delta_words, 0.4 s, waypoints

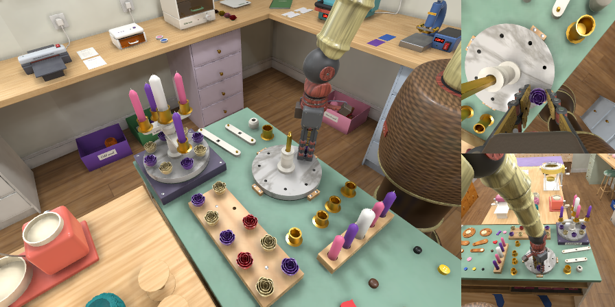R 193 587 598, 0 100 0, 28 0 96, 34. Camera 639, -5 70 71, 100 7 0

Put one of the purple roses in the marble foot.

R down 2 tipaway 0 open 11
